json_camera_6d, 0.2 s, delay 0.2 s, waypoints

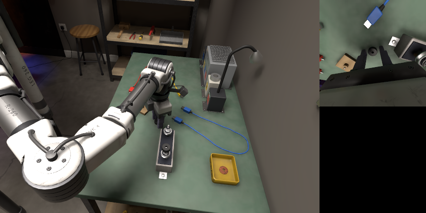R -8 53 718, -4 72 69, 40 65 -65, 38. Base. Camera 1408, 4 -72 -69
{"arm": {"position": [-0.008, 0.053, 0.718], "rotation": [0.915, -0.251, 0.315, 0.400, 0.647, -0.649], "gripper": 0.038}, "base": [0.000, 0.000, 0.000]}

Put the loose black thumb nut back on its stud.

{"arm": {"position": [-0.008, 0.053, 0.718], "rotation": [0.915, -0.249, 0.317, 0.400, 0.644, -0.651], "gripper": 0.016}, "base": [0.000, 0.000, 0.000]}
